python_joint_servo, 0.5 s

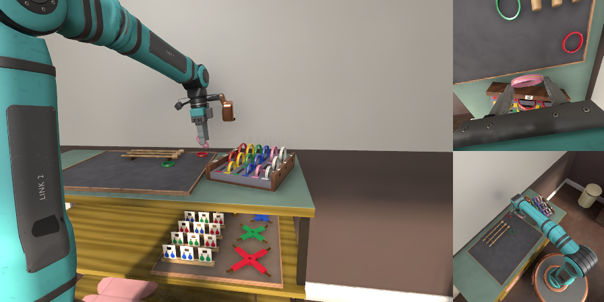R joints 31 2 105 -6 71 75, 573 -333 110, -2 -10 -100, 97 -25 0, 61. Camera -341 -292 314, 95 -13 -27, -14 -99 -3
arm.servo_j([0.543, 0.031, 1.838, -0.098, 1.240, 1.309])
arm.gripper.move(0.061)

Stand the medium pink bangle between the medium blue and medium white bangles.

arm.servo_j([0.839, 0.086, 1.750, 0.114, 1.348, 1.143])
arm.gripper.move(0.059)
